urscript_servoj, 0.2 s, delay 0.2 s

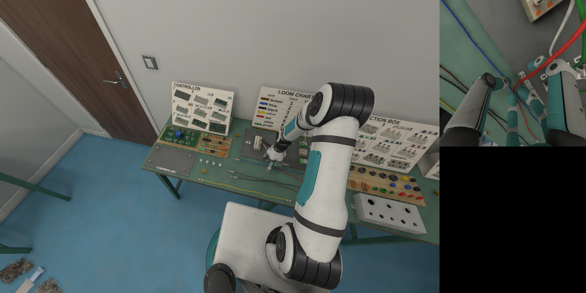R joints -2 48 110 0 22 89, 538 14 892, 0 0 -100, 6 -100 0, 20, tips 0 -18 146, 53 -17 146, 11 15 146, -11 15 146, -53 -17 147. Torso joints 827. Base. Camera 11 205 1760, 53 14 -83, 25 -97 0
servoj([-0.0283, 0.8298, 1.9211, -0.0078, 0.3911, 1.5447])
rq_move(223)
set_thumb([0.000, -0.018, 0.146])
set_index([0.053, -0.017, 0.146])
set_middle([0.011, 0.015, 0.146])
set_ring([-0.011, 0.015, 0.146])
set_little([-0.053, -0.017, 0.147])
set_torso([0.827])
set_base([0.000, 0.000, 0.0000])

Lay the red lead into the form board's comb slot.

rq_move(236)
set_thumb([0.000, -0.009, 0.146])
set_middle([0.007, 0.010, 0.147])
set_ring([-0.011, 0.014, 0.146])
set_base([0.000, 0.000, 0.0002])
